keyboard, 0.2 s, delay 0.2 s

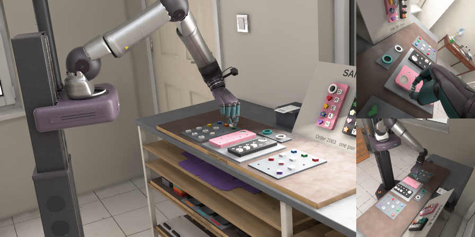R 147 556 1732, 0 100 0, 49 0 -87, 6, tips 15 32 125, 16 60 126, 7 45 63, -10 43 56, -22 42 51. Base. Camera 639, -3 29 96, 99 10 0

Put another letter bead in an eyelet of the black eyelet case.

> d19 s41 x6
